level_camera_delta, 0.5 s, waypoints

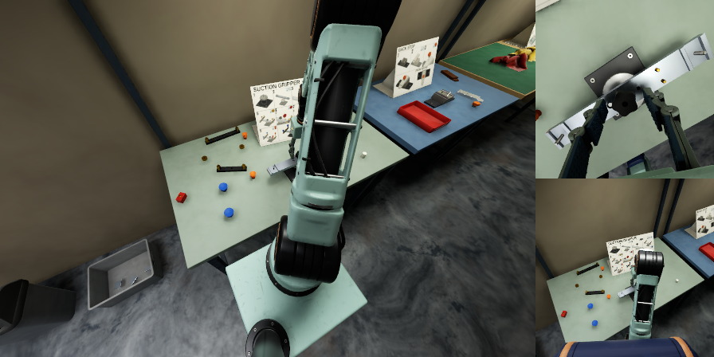R 146 596 557, 4 100 4, 98 -5 18, 60. Base. Head -27 55. Camera 719, 0 82 57, 100 0 0

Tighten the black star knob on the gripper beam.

R500501500494377502500 B500500500 E500500
